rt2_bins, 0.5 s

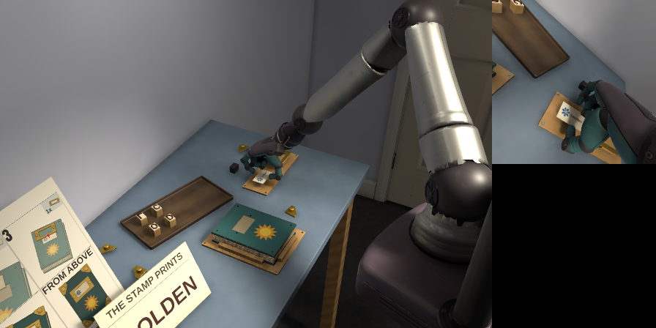R 608 -65 21, 0 0 -100, 95 31 0, 26, tips 16 19 106, 16 76 108, 6 43 74, -10 40 66, -22 39 60. Base. Camera -198 748 887, 59 -55 -58, -68 -73 0

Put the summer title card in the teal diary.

0 128 128 128 128 128 128 203 129 131 128 129 124 128 128 128 128 128 128 128 128 128 128 128 128 128
